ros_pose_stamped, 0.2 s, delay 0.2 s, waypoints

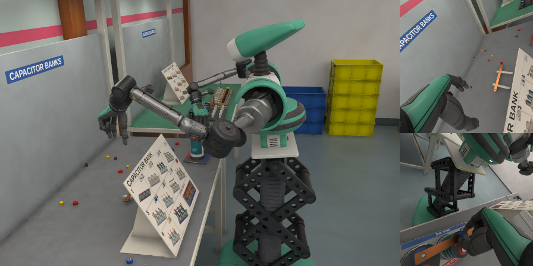R 323 -247 140, 1 1 -100, -55 83 0, 7, tips 18 31 124, 16 61 125, 7 44 70, -10 41 62, -22 41 56. L 519 418 345, 0 0 -100, -76 65 -1, 73, tips 15 -3 125, 24 -91 126, 6 -91 126, -10 -40 66, -21 -39 59. Base. Camera 58 1493 784, 15 -92 -36, -99 -15 -3
right_pose: {position: {x: 0.3226, y: -0.2466, z: 0.1399}, orientation: {x: -0.290, y: 0.957, z: 0.001, w: 0.005}}
right_gripper: {position: 0.0067}
right_thumb: {thumb_x: 0.0177, thumb_y: 0.0311, thumb_z: 0.1240}
right_index: {index_x: 0.0159, index_y: 0.0612, index_z: 0.1249}
right_middle: {middle_x: 0.0067, middle_y: 0.0445, middle_z: 0.0697}
right_ring: {ring_x: -0.0097, ring_y: 0.0414, ring_z: 0.0622}
right_little: {little_x: -0.0217, little_y: 0.0407, little_z: 0.0555}
left_pose: {position: {x: 0.5188, y: 0.4182, z: 0.3449}, orientation: {x: -0.420, y: 0.907, z: -0.003, w: 0.001}}
left_gripper: {position: 0.0730}
left_thumb: {thumb_x: 0.0149, thumb_y: -0.0029, thumb_z: 0.1247}
left_index: {index_x: 0.0241, index_y: -0.0907, index_z: 0.1256}
left_middle: {middle_x: 0.0059, middle_y: -0.0909, middle_z: 0.1255}
left_ring: {ring_x: -0.0098, ring_y: -0.0405, ring_z: 0.0659}
left_little: {little_x: -0.0211, little_y: -0.0395, little_z: 0.0589}
base: {forward: 0.0000, left: 0.0000, turn_left: 0.000}

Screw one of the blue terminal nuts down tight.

right_pose: {position: {x: 0.3228, y: -0.2475, z: 0.1398}, orientation: {x: -0.289, y: 0.957, z: 0.001, w: 0.006}}
right_gripper: {position: 0.0139}
right_thumb: {thumb_x: 0.0094, thumb_y: 0.0271, thumb_z: 0.1238}
right_index: {index_x: 0.0214, index_y: 0.0661, index_z: 0.1249}
right_middle: {middle_x: 0.0067, middle_y: 0.0444, middle_z: 0.0689}
right_ring: {ring_x: -0.0098, ring_y: 0.0414, ring_z: 0.0624}
right_little: {little_x: -0.0212, little_y: 0.0407, little_z: 0.0551}
left_pose: {position: {x: 0.5194, y: 0.4185, z: 0.3445}, orientation: {x: -0.420, y: 0.908, z: -0.007, w: -0.001}}
left_gripper: {position: 0.0728}
left_thumb: {thumb_x: 0.0150, thumb_y: -0.0031, thumb_z: 0.1247}
left_middle: {middle_x: 0.0059, middle_y: -0.0910, middle_z: 0.1255}
left_ring: {ring_x: -0.0099, ring_y: -0.0405, ring_z: 0.0659}
left_little: {little_x: -0.0216, little_y: -0.0395, little_z: 0.0583}
base: {forward: 0.0002, left: -0.0005, turn_left: -0.001}
